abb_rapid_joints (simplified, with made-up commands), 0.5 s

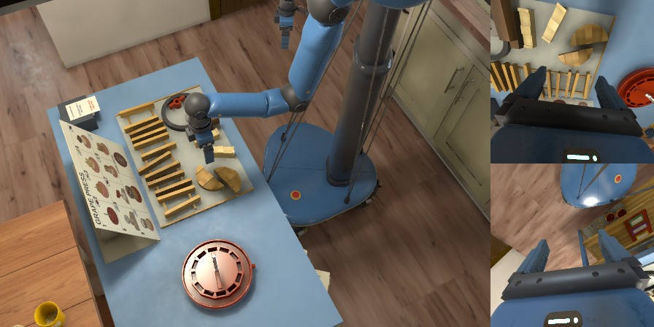R joints 0 -43 132 0 -89 0, 177 -215 923, 0 0 -100, 0 100 0, 94. L joints 22 4 108 0 -113 5, 425 356 986, 0 0 -100, -45 89 0, 94. Torso joints 817. Base. Camera 206 1213 2355, 5 -51 -86, -100 -7 -2
T_ROB_R: MoveAbsJ [-0.3,-43.1,131.8,0.0,-88.8,0.3], v10, fine, tool0;
T_ROB_R: g_MoveTo 94.0;
T_ROB_L: MoveAbsJ [22.2,4.5,108.1,0.1,-112.6,4.6], v10, fine, tool0;
T_ROB_L: g_MoveTo 94.0;
Set_torso [816.5];
Set_base [0.0,0.0,0.0];

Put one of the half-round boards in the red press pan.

T_ROB_L: MoveAbsJ [25.0,6.2,101.8,0.1,-107.9,24.2], v80, fine, tool0;
T_ROB_L: g_MoveTo 33.6;
Set_base [-0.2,0.1,0.0];
